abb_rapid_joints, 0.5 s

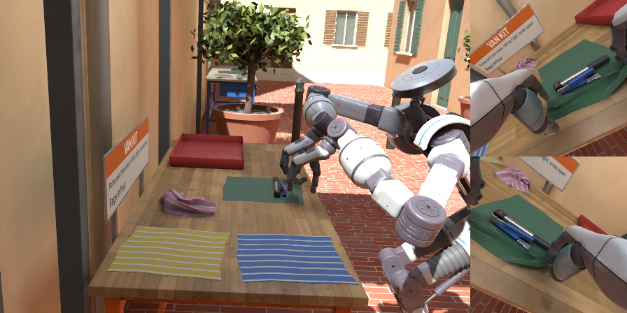R joints 138 38 -98 130 -123 85 -86, 646 -15 886, 4 0 -100, 100 1 4, 0, tips 22 53 151, 31 69 154, 6 66 152. L joints 92 58 -43 136 53 -98 60, 636 222 908, 4 1 -100, -100 -1 -4, 41, tips 21 -16 155, 22 -100 157, 8 -55 110. Torso joints 271. Base. Camera 881 1900 1459, 0 -97 -26, -100 -2 4
T_ROB_R: MoveAbsJ [137.9,37.7,-98.3,129.6,-123.1,85.3,-85.7], vmax, fine, tool0;
T_ROB_R: g_MoveTo 0.0;
T_ROB_R: Set_thumb [21.8,52.6,150.6];
T_ROB_R: Set_index [30.6,69.0,153.6];
T_ROB_R: Set_middle [6.2,65.9,152.0];
T_ROB_L: MoveAbsJ [92.5,58.4,-43.1,135.6,52.5,-97.5,59.9], vmax, fine, tool0;
T_ROB_L: g_MoveTo 41.1;
T_ROB_L: Set_thumb [20.7,-15.9,155.3];
T_ROB_L: Set_index [22.2,-100.3,156.8];
T_ROB_L: Set_middle [7.8,-54.5,110.2];
Set_torso [271.1];
Set_base [0.0,0.0,0.0];

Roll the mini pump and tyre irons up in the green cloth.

T_ROB_R: Set_thumb [24.4,69.5,143.3];
T_ROB_R: Set_index [29.4,54.6,147.7];
T_ROB_R: Set_middle [6.6,62.5,150.6];
T_ROB_L: g_MoveTo 118.5;
T_ROB_L: Set_thumb [21.7,13.7,151.8];
T_ROB_L: Set_index [30.0,-129.9,153.2];
T_ROB_L: Set_middle [6.2,-130.4,154.7];
Set_base [0.1,0.0,0.0];
